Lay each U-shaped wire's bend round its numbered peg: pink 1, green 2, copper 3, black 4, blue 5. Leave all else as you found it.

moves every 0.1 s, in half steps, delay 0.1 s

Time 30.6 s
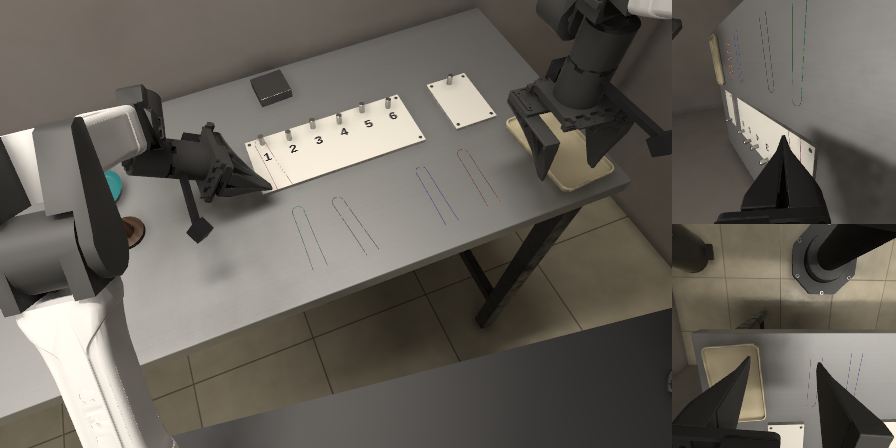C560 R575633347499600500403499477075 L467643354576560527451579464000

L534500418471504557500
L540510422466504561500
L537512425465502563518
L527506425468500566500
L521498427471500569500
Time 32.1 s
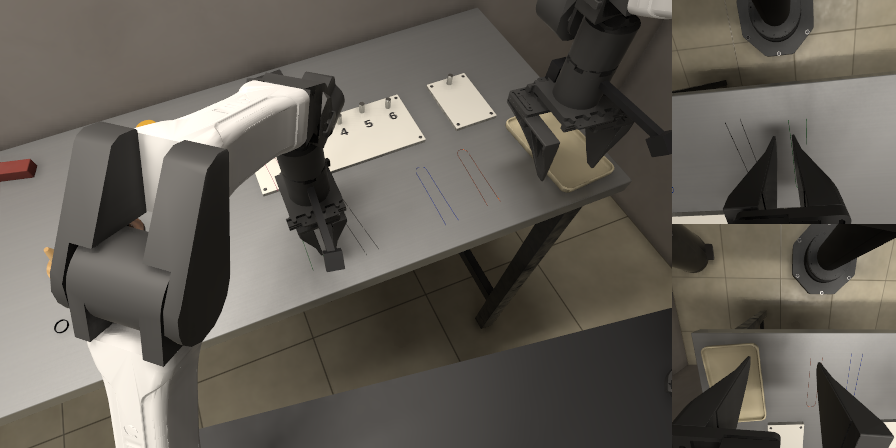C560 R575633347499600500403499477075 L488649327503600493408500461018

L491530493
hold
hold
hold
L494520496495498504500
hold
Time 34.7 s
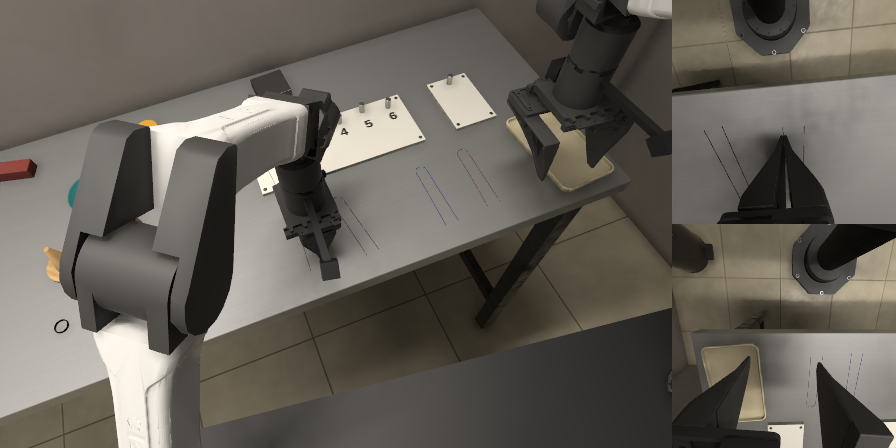C560 R575633347499600500403499477075 L485655327501600492408497461001

L515392544520510451500
L511416567523510444500
L509456583522512440500
L506476586521512438500
L504484582520514436500
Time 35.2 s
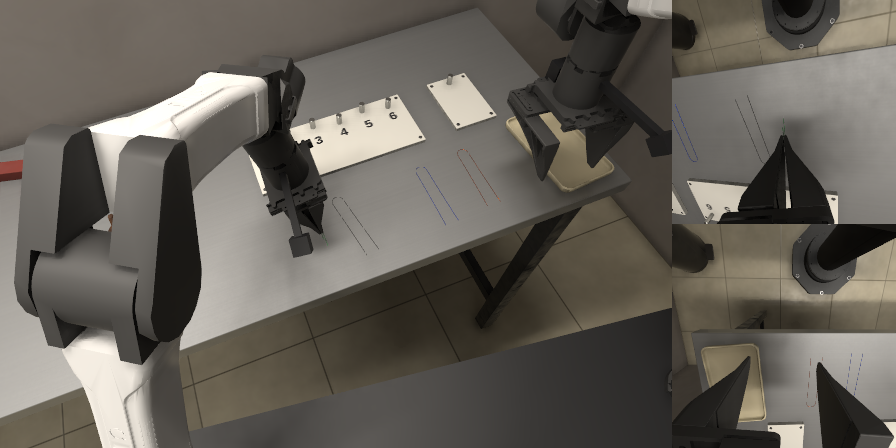C560 R575633347499600500403499477075 L486644335524597501409523465001

L503488580520514436500
L504486576519514434500
L501482573516512436500
L497484570511508440500
L485496570508502454500
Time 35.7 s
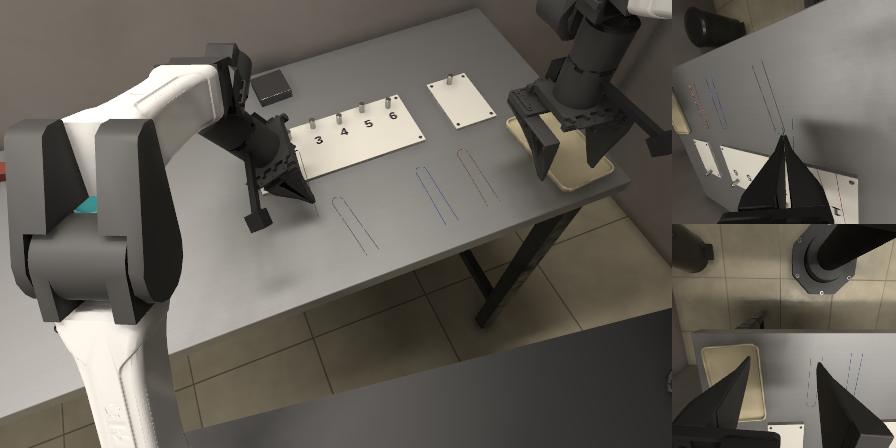C560 R575633347499600500403499477075 L484642346551586507419550470001

L474510564501494470500
L465516554495486483500
L463522547491480493500
L460524539490480502500
L462526534490482508500
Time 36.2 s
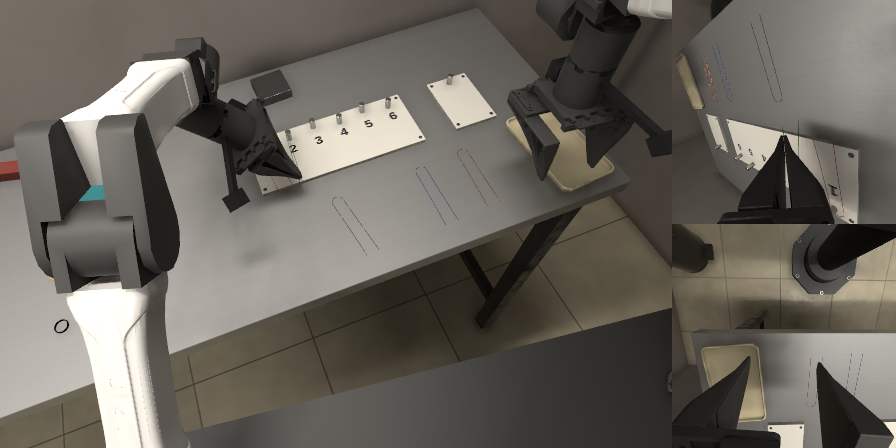C560 R575633347499600500403499477075 L478643360563576514429564470001

L471524524
L477524513
hold
hold
hold
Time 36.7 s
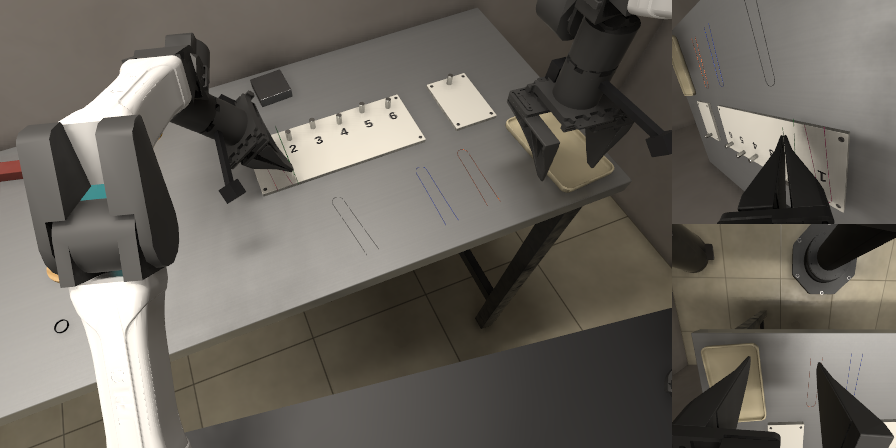C560 R575633347499600500403499477075 L474644364561578516430562466001

hold
hold
hold
hold
hold
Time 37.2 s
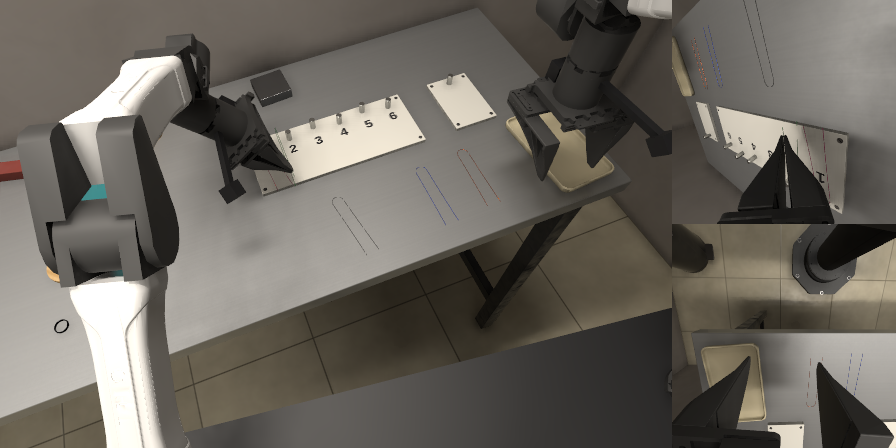C560 R575633347499600500403499477075 L474644364561578516430562465001

hold
hold
hold
hold
hold
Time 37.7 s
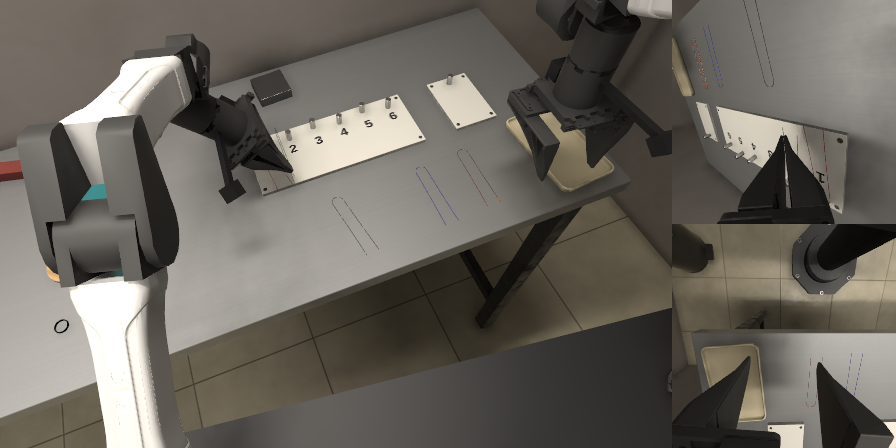C560 R575633347499600500403499477075 L474644364561578516430562465001

hold
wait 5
L508522503492498507500
L521528505491498510500
L533530507490498513500
L537534507491498514500
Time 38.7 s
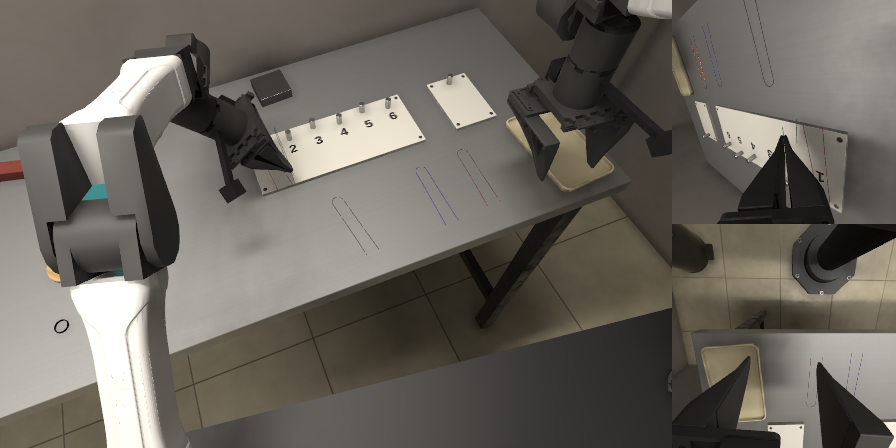C560 R575633347499600500403499477075 L475645364560578516429561465001

L540534508
L535534508492498512500
L523534508492498514500
L511536506
L503536503492498514500
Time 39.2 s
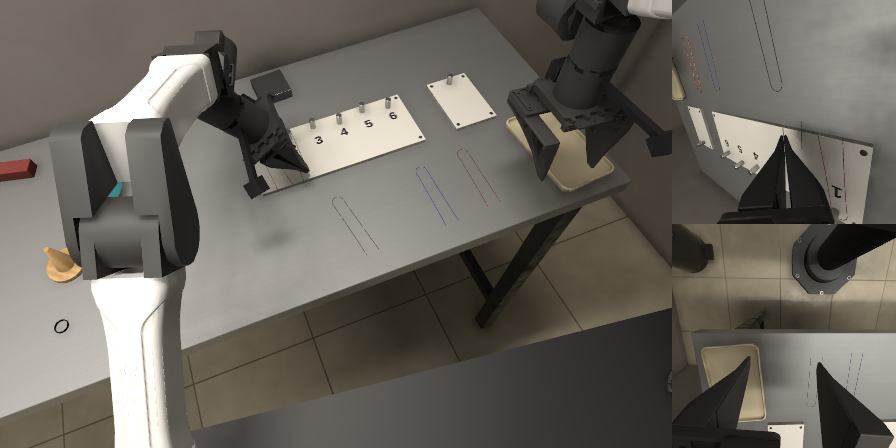C560 R575633347499600500403499477075 L481647365556582513426557464001

L499536498492498514500
L499536498492498514500
L500536496492498514500
L503534497492500512500
L505534496492500512500
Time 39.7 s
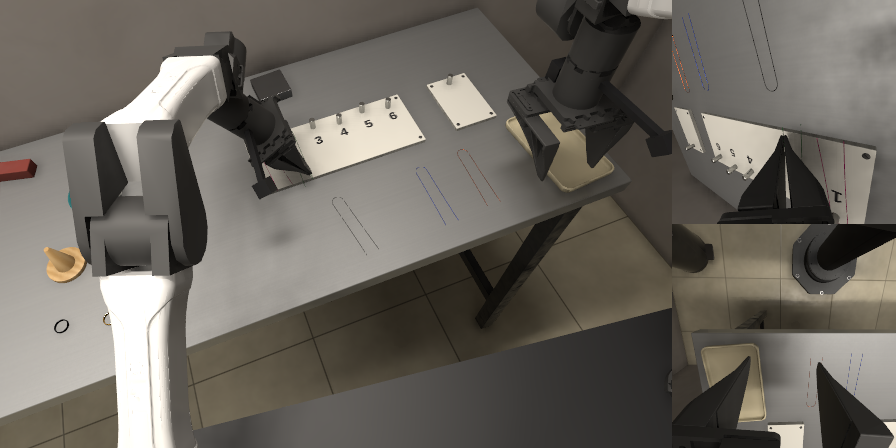C560 R575633347499600500403499477075 L482650366551585512423552463001

hold
hold
hold
hold
hold
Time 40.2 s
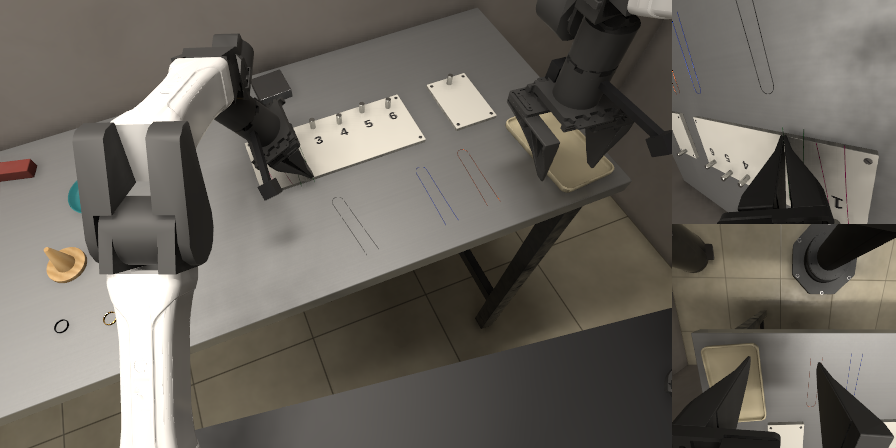C560 R575633347499600500403499477075 L482652366549587511421549463001

L501518497495498504509
hold
hold
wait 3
R469516519506504500460 L503476512509500501500
R435532536512506497460 L498438518520500501500
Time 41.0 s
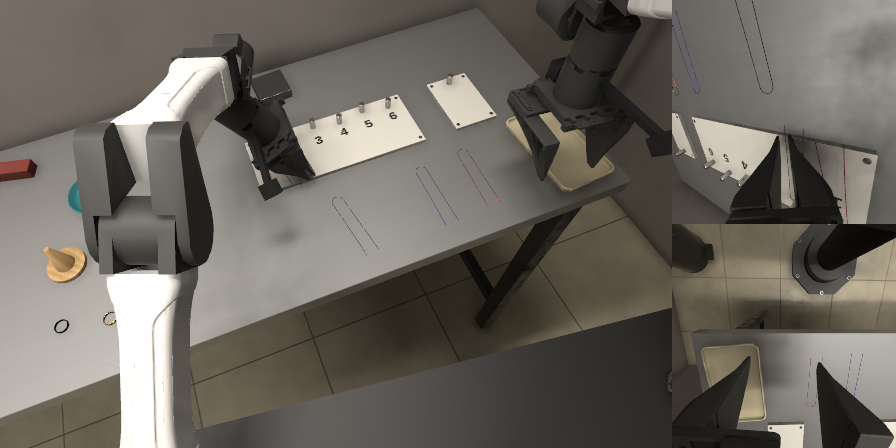C560 R574633347499600500403499477075 L482652366548587511421549463010

R395552545516504498460 L483422496524502501500
R365568551516502498465 L467412459524504506508
R366582546515498500500 L448414415514506514500
R386586538 L432426387503508525500
R431586521506502498500 L418446379495508532500
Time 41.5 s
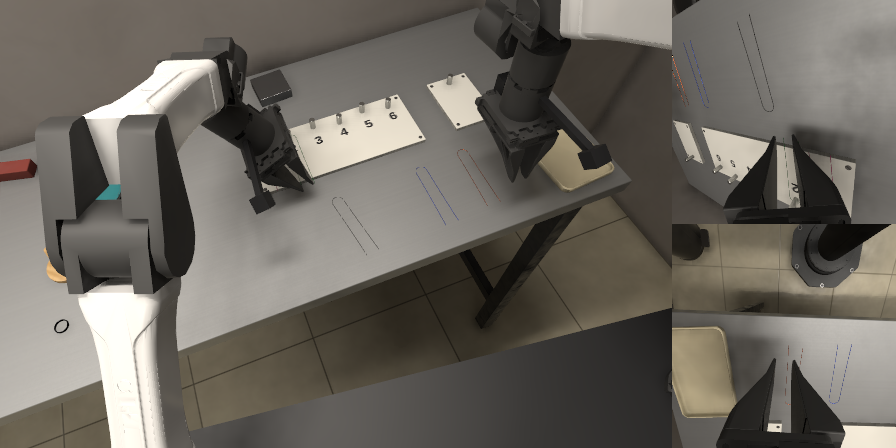C560 R557642351500600504404501473018 L480643358547587514420549466018

R471580503498502494500 L414466373485510538500
R493560498 L414476368477512541500
R503542497 L416468372480512542500
L416460378482514541500
L415458383486514542500
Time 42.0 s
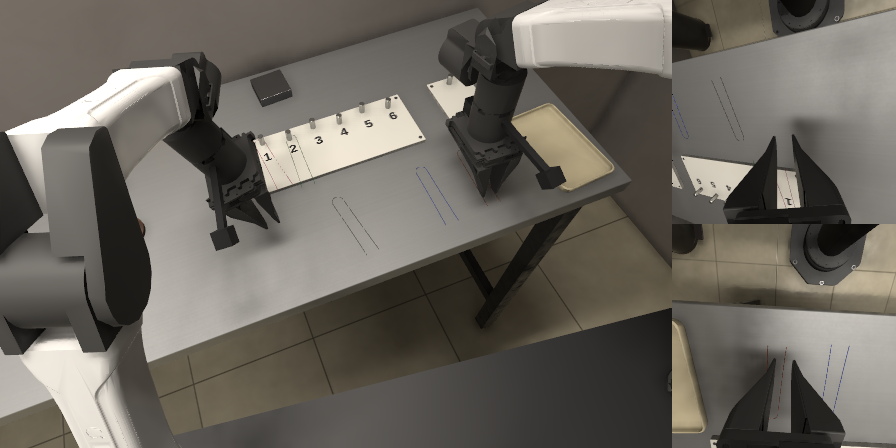C560 R551651351500600504404502473018 L468638338531595506411531467018

L414458385486514542500
R503518497 L416464385486512542500
L420466388487512539500
L427468395488510535500
L440472414492510529500
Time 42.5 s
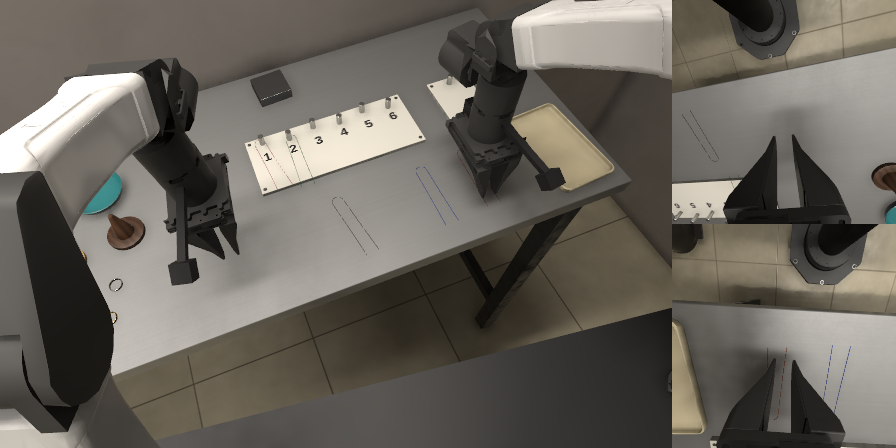C560 R551652352500600505404502472018 L457633321513599498405512470018

L456476436494508522500
L468484457
hold
L484494481498502505500
hold
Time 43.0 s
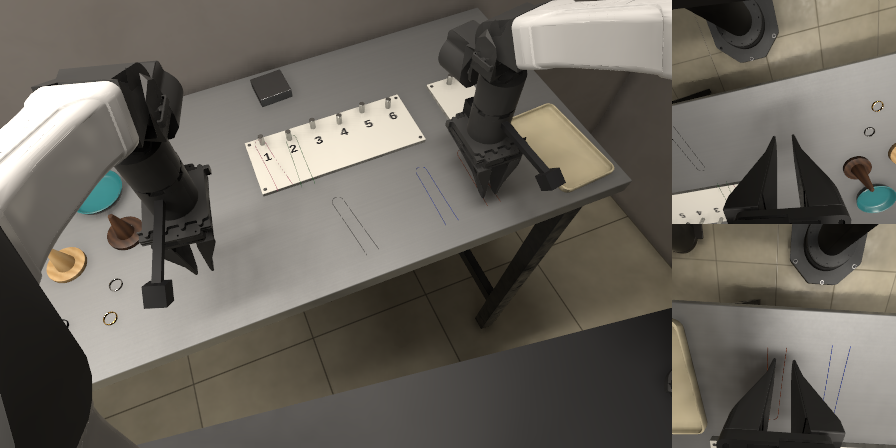C560 R551652351500600505404502472018 L451630311502600494404500473018

hold
hold
hold
R505518496499504496482
hold
hold
